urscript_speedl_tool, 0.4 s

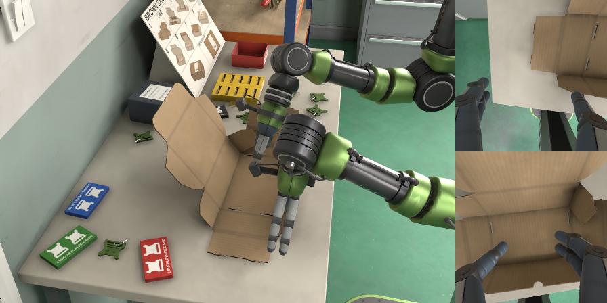R 65 768 1024, -22 97 11, 26 -5 96, 75, tips 0 -46 145, 12 46 147, -12 46 147. L 103 760 781, -12 99 -11, 23 13 96, 126, tips 0 75 146, 12 -74 147, -12 -74 146. Base. Camera 868, -1 60 80, 100 1 0

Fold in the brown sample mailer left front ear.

speedl(in_tool([-0.041, -0.007, 0.154, 0.00, 0.00, 0.00]), a=5) # right
rq_move(104) # right
set_thumb([0.000, 0.000, 0.000]) # right
set_index([0.000, 0.000, 0.000]) # right
set_middle([0.000, 0.000, 0.000]) # right
speedl(in_tool([-0.046, -0.019, 0.100, 0.06, 0.00, 0.01]), a=5) # left
rq_move(0) # left
set_thumb([0.000, 0.000, 0.000]) # left
set_index([0.000, 0.000, 0.000]) # left
set_middle([0.000, 0.000, 0.000]) # left
set_base([0.000, 0.000, 0.000])
